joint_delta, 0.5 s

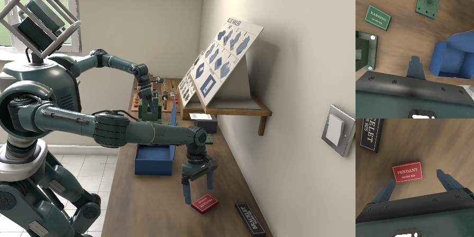R joints 97 36 -115 69 -90 72 -94, 596 -305 856, 13 -18 -98, -79 -61 1, 110. L joints 96 67 -96 115 -93 66 -135, 472 255 936, 32 -22 -92, -9 -97 21, 0. Torso joints 349. Base. Camera 360 -1093 1487, 16 90 -40, 99 -15 7

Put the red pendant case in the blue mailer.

R462436519365528500458500 L500500500500500500500501
